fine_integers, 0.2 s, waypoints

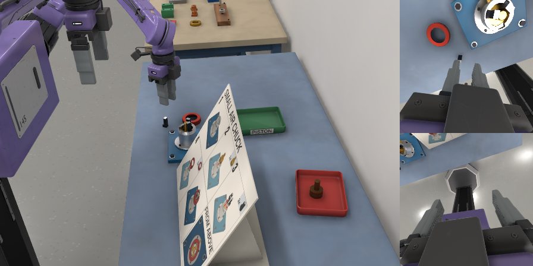R 342 -106 422, 0 0 -100, 0 -100 0, 94. L 413 271 122, 1 0 -100, -48 -87 0, 26. Base. Camera 632 -935 835, -9 82 -57, 100 7 -5
34222,-10626,42184,-31412,8,4,9400,41331,27057,12206,30396,-7852,99,2582,0,0,0

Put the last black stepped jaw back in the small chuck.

34228,-10732,42243,-31416,14,-12,9400,38910,30093,6406,30797,-6263,-18,2582,-9,-1,-7
